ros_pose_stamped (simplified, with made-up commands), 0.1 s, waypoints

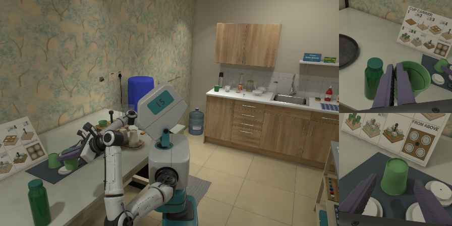R 704 -134 1150, 88 -2 -48, -2 -100 1, 76. L 471 295 1399, 86 -23 -45, -8 -94 33, 6. Base. Camera 27 1178 1920, 1 -94 -34, -100 -2 2
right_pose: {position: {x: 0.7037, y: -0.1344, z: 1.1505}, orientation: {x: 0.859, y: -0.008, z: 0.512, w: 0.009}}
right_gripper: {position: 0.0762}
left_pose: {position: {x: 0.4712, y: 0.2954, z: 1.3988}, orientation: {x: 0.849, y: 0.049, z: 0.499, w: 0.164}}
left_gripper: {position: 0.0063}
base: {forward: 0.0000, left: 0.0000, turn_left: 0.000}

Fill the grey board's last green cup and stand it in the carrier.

right_pose: {position: {x: 0.7034, y: -0.1350, z: 1.1513}, orientation: {x: 0.859, y: -0.009, z: 0.512, w: 0.008}}
left_pose: {position: {x: 0.4703, y: 0.2951, z: 1.3970}, orientation: {x: 0.847, y: 0.050, z: 0.502, w: 0.166}}
left_gripper: {position: 0.0000}
